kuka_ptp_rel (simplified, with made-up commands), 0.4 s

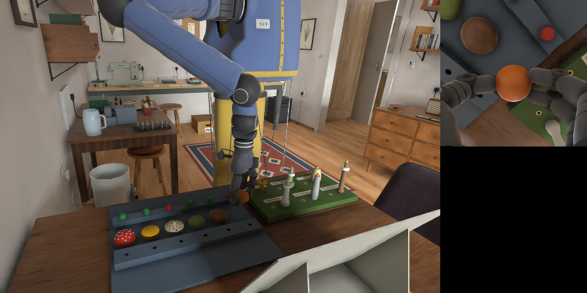R joints 82 54 -115 106 -60 -13 7, 642 -367 821, 0 2 -100, -67 74 1, 39, tips 0 -33 159, 15 28 160, -15 29 160. Torso joints 855. Base. Camera 1310 -722 1293, -86 35 -36, 37 93 3

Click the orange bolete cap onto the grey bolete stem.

PTP_REL {A1 3.47, A2 -4.42, A3 1.98, A4 4.11, A5 -5.13, A6 1.20, A7 8.94}
GRIP(24.2)
